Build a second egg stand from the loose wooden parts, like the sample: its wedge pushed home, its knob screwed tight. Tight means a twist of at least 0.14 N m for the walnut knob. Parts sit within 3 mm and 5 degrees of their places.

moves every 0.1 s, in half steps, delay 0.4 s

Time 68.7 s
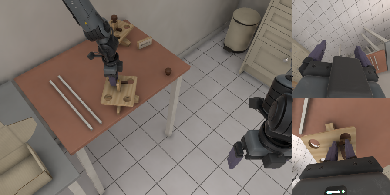C554 R468713429500600500508500600026e436573425 L570646308500600500400500499094e622621375

hold
hold
hold
hold
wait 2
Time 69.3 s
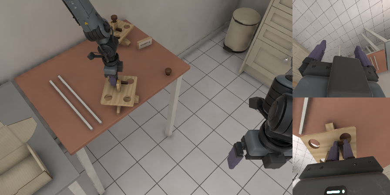C554 R468713429500600500508500600011e436573425 L570646308500600500400500499094e622621375

hold
R484498501500504500500
R468496504500508500500
R457496503500510500500
R456500501500512500500
R462500491500516500500
R476500482500518500500
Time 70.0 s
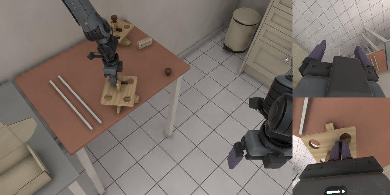C554 R466713429500600500510500599011e436572425 L570646308500600500400500499094e622621375

R489500476500516500500
R499500477500514500500
R502500485
hold
